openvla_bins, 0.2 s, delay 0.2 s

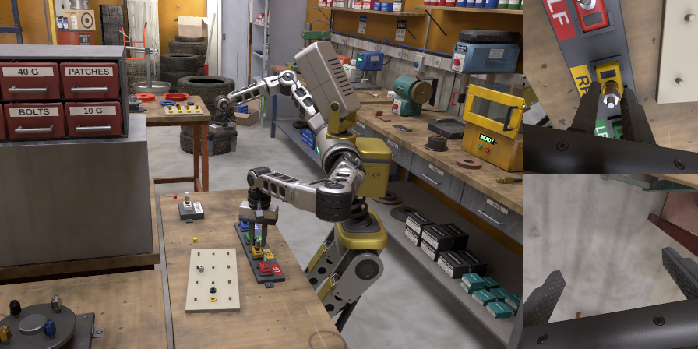R -169 -99 1958, -4 93 36, -76 21 -62, 110. L -12 204 1390, -3 93 37, -98 -11 19, 24. Base. Camera 757, 4 -93 -36

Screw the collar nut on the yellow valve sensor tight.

128 128 128 128 128 128 255 128 128 128 128 128 128 1 128 128 128
